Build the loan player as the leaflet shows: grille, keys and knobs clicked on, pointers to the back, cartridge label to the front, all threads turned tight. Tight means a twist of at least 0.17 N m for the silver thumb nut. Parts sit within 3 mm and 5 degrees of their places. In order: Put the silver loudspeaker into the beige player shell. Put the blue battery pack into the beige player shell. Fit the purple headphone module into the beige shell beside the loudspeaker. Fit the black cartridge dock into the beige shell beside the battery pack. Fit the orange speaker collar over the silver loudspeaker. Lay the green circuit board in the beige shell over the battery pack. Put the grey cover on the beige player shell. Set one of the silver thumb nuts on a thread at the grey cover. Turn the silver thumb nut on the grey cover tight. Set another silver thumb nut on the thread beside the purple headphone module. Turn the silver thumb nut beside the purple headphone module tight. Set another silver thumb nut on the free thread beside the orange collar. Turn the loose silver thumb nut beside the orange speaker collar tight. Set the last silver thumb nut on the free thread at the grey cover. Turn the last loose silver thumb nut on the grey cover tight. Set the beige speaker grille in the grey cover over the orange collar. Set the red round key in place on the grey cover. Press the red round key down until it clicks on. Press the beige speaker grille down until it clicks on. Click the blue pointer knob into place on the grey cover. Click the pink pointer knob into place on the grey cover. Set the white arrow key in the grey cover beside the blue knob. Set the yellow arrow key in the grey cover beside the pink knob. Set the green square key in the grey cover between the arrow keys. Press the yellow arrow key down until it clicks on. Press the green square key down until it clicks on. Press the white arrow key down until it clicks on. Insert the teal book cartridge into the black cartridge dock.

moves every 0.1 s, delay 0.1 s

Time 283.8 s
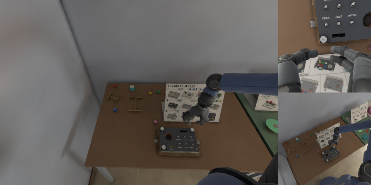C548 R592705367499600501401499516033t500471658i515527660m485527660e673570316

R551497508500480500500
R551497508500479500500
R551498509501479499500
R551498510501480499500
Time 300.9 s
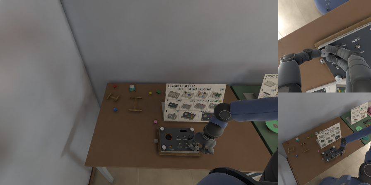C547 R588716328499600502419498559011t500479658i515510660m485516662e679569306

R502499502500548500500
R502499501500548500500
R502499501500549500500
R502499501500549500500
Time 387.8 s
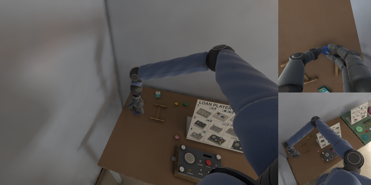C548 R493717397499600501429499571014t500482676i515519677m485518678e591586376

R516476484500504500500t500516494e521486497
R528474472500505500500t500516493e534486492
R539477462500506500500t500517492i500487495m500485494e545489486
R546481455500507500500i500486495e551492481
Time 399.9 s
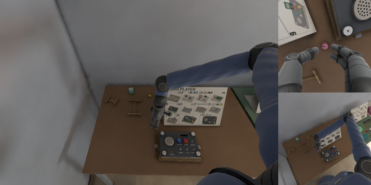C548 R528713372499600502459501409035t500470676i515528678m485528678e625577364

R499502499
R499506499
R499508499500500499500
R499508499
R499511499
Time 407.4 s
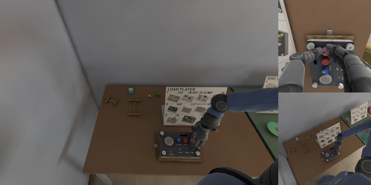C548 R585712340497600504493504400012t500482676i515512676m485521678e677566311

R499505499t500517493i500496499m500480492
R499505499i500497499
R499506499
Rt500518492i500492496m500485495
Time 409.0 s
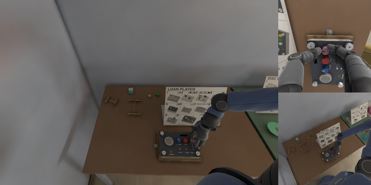C548 R585710340497600504493504400019t500479676i515516676m485525677e677566310

R499482499t500497500i500504501
R499479498i500505501m500500501
R499484499i500505502
hold
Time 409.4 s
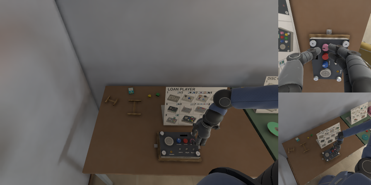C548 R585703340497600504493504400023t500476676i515520677m485523678e679564307

hold
Ri500501501
R499498499t500495500i500505500m500504499
R500495503500498500500i500506500m500505499
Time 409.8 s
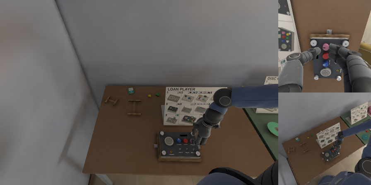C548 R585702340497600504493504400024t500476676i515522678m485523678e679564307

R501490509500496500500m500505500
R502481519500492500500i500502500
R504472529500488499500e502489500
R505463540500484499500e499486504
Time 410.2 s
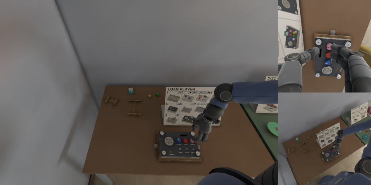C548 R586697346496600504502504400035t500471676i515528678m485528678e679562306

R506458547500482499500
R507456550500480499500
R508456550500480499500
R507457551501480499500
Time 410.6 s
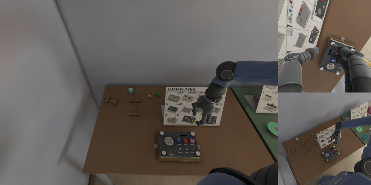C548 R590680366497600503529504404035t500471676i515528678m485528678e679557308

R507458551501480499500
R506460552500480499500e487485521
R505463555500481499500
R504468558501481498500
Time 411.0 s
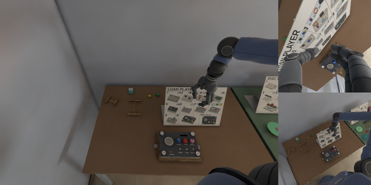C548 R593663388497600502555504417035t500471676i515528678m485528678e675552315

R503475560501480498500
R501486562501480499500e473489537
R497500563501480499500e468484541
R495518559502480499500e463489543
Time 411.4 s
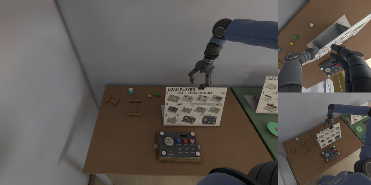C548 R595655411498600501575503433035t500471676i515528678m485528678e666547329

R492533552502480498500
R492547541502481498500
R491554532502481499500
R492560524502480499500
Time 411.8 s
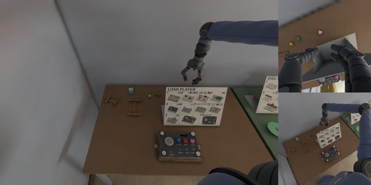C548 R592670435499600500592501461035t500471676i515528678m485528678e651546346

R492562519502480499500e468525527
R492563514502481499500
R492561511502481500500
R494552507502484500500e478534514
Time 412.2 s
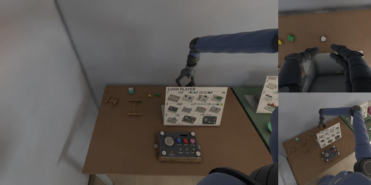C548 R588693443500600500599500486035t500471676i515528678m485528678e637555358

R496541504502488500500e483529509
R498528501502492500500e488521506
R499517499501495500500
R498507498501497500500
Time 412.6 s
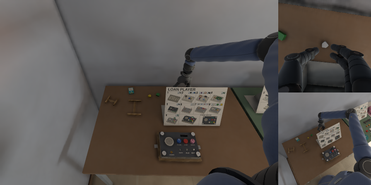C548 R587713446500600500600500506035t500471676i515528678m485528678e630565362

hold
hold
hold
R500502499500501500500
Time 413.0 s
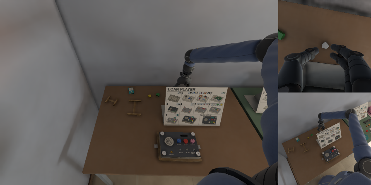C548 R586714446500600501600500508035t500471676i515528678m485528678e629566362

R500506499500502500500
R499508499500503500500
R499507499
R499510499501501499500
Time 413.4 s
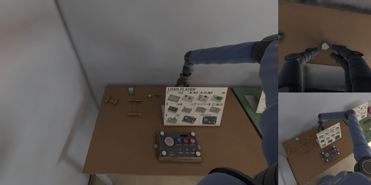C548 R586717446499600500600501504035t500471676i515528678m485528678e628568363

R499514499
R499514498
R500511499
R500507499
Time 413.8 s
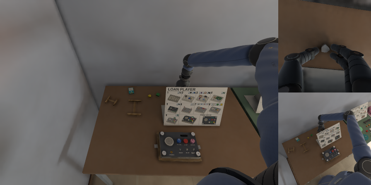C548 R586723446500600501600500504035t500471676i515528678m485528678e626572363

R499505499
hold
hold
hold
R500500498
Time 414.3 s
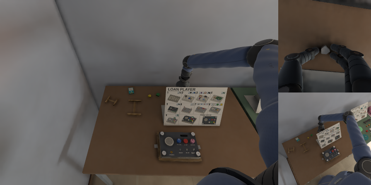C548 R586726446500600501600500504035t500471676i515528678m485528678e625574364

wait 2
Rt500503500i500496500m500496500
Rt500504500m500495500
Ri500495500
R499500499t500504500i500496500m500495500
Rt500504500i500496500m500496500
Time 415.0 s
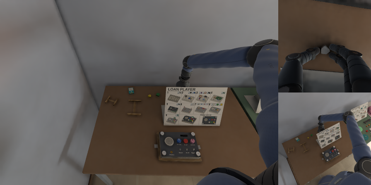C548 R586726446500600501600500504028t500473676i515524678m485525678e625574364

Rt500504500i500496500m500496500
Rt500504500i500496500m500496500
Rt500504500i500496500m500496500
Rt500504500i500496500m500496500
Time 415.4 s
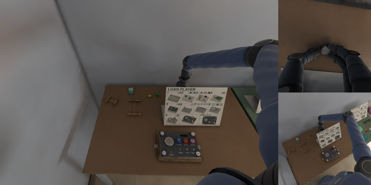C548 R586726446500600501600500504019t500478676i515519678m485520678e625574364

Rt500504500i500496500m500496500
Rt500499500i500495500m500501500
Rt500501500i500499500m500499500
Rt500506497i500497498m500496498
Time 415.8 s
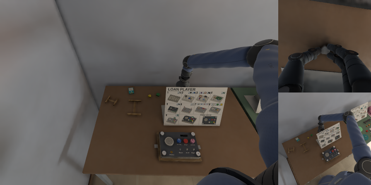C548 R586726446500600501600500504016t500478677i515516678m485518678e625574364

Rt500513496i500494497m500491497
Rt500516494i500490496m500489496
R500498498t500514495
R500495498500500500500
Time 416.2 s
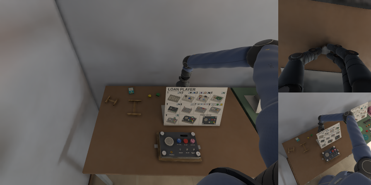C548 R586726446500600501600500504012t500481676i515515677m485517677e625574364

R500492498
R499489498
R499486498
R499484499
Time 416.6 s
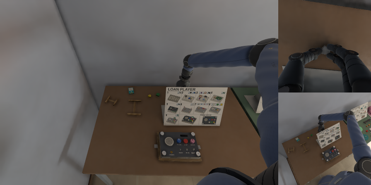C548 R586723446500600501600500504012t500481676i515515677m485517677e626572363

R499488500
hold
hold
hold
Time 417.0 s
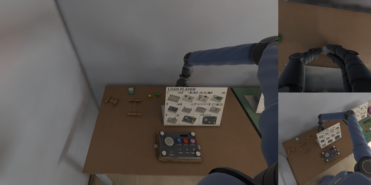C548 R586720446500600501600500504012t500481676i515515677m485517677e627570363

R499492497500501500500
R498483495500502500500
R497470492500504500500
R494459490500506500500
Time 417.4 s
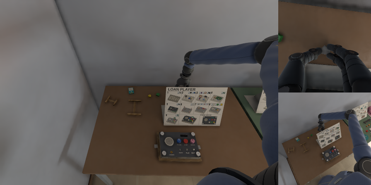C548 R586716445500600501600500502012t500481676i515515677m485517677e629569362

R492446487499508500500
R491438484499509500500
R491434481499509500500e518471489
R490434479499509500500e517471488
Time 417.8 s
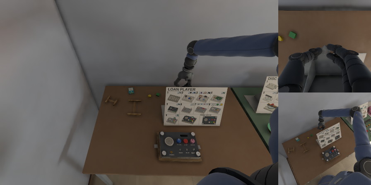C548 R583693439500600502600500490012t500481676i515515677m485517677e638558357

R489435476498509500500e517474487
R490438471498509500500e517478485
R488444463498509500500e518481483
R487451455498509500500e518485482
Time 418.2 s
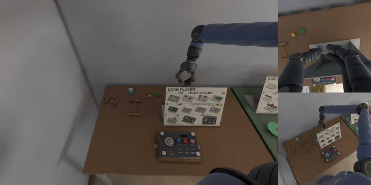C548 R580667429500600502597501478012t500481676i515515677m485517677e647547349

R488468445498509500500e522492478
R488485438498509500500e520497479
R488505435498509500500e518502481
R489518437498509500500e515508484
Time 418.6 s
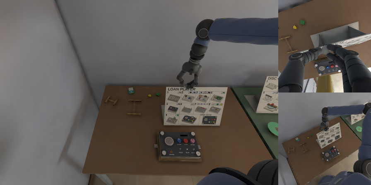C548 R575655406500600502594501465012t500481676i515515677m485517677e656542340

R491530438498510500500e513515486
R491534440499510500500e512518487
R492536442499509500500e510518489
R491538443499509500500e509519491
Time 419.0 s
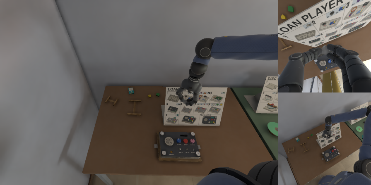C548 R572667384500600502588501453012t500481676i515515677m485517677e662546334

R491538445500509500500e507521493
R491539445500509500500e505521495
R492539444500509501500e503521494
R491537445500509501500
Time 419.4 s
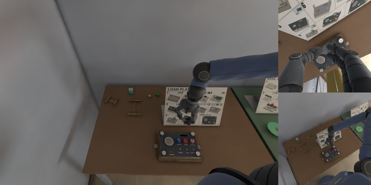C548 R568686359500600502581501441012t500481676i515515677m485517677e663554333

R491536445500508500500
R490534447499508500500
R491529454499507500500
R492521463500506500500
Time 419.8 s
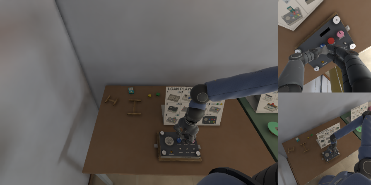C548 R564701336500600501573501431012t500481676i515515677m485517677e661564335

R494513475e500511499
R496507484500502501500e502503497
R498502492e505499495
R499500496e504501494
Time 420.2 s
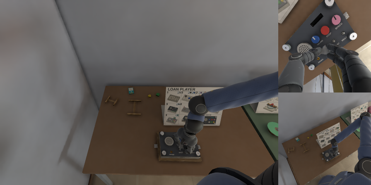C548 R562707327500600501569501428012t500481676i515515677m485517677e659570337

hold
hold
R499501499
R499504499
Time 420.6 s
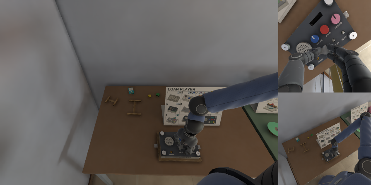C548 R562707327499600501569501428012t500481676i515515677m485517677e659570336

R499506498
R500505498
R500504499
R500503500
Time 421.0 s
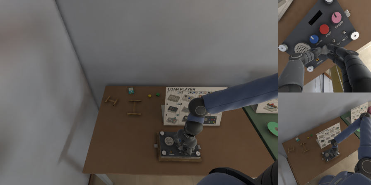C548 R562710327499600501569501428012t500481676i515515677m485517677e659572336

R499503499
R499502499
R499501499
hold
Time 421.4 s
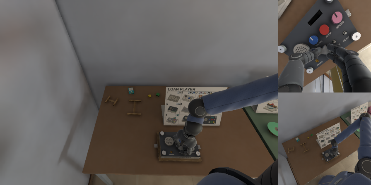C548 R562711327499600501569501428012t500481676i515515677m485517677e659573337

hold
hold
Rt500506498i500495498m500495498
Rt500501500i500499500m500499500
Rt500499500i500502500m500502500
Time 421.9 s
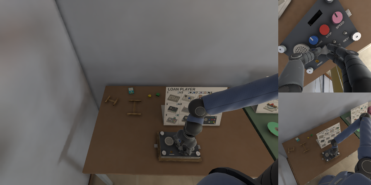C548 R562712327499600501569501428013t500481676i515516677m485517677e659573336

Rt500498500i500502500m500502500
R499497499
R499496499
R499494499
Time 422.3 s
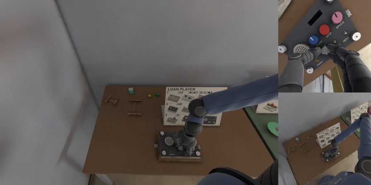C548 R562711327499600501569501428017t500478676i515518678m485519678e659573336

R499492498
R499490499
R499487499
R499481499
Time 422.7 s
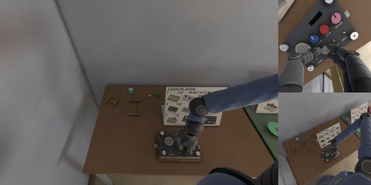C548 R562708327499600501569501428018t500478676i515518678m485519678e659572336

R498478499
R498485499e502491498
R499494499
hold
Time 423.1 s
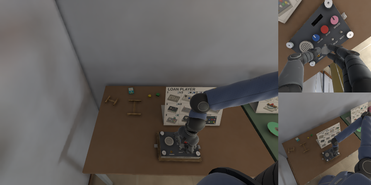C548 R562702327499600501569502428018t500478676i515518678m485519678e660568335

hold
Rt500503500i500497500m500497500
Rt500504500i500496500m500496500
Rt500501500
Rt500504498i500498499m500498499
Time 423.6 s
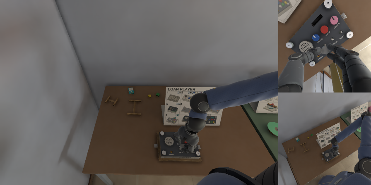C548 R562702327499600501569501428015t500479677i515517678m485518678e660568335

Rt500510496i500494497m500494497
R499498499t500515494i500491496m500491496
Rt500513495
Rt500513495i500490496m500490497
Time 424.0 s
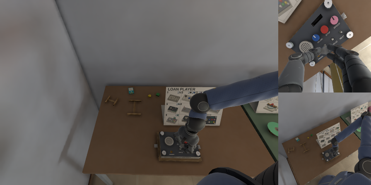C548 R562702327499600501569501428013t500481676i515516677m485517677e660568335

hold
hold
R499502499
R499505499500499500500
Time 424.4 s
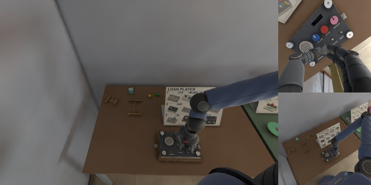C548 R562702327499600501569501428012t500481676i515516677m485517678e660568335

R498507499
R498507499501499500500
R499509499501499500500
R500511498501498500500
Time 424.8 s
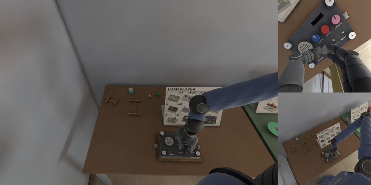C548 R562705327499600501570501429012t500481676i515516677m485517678e659569336

R499510498
R499508499
R499505499
R499504499
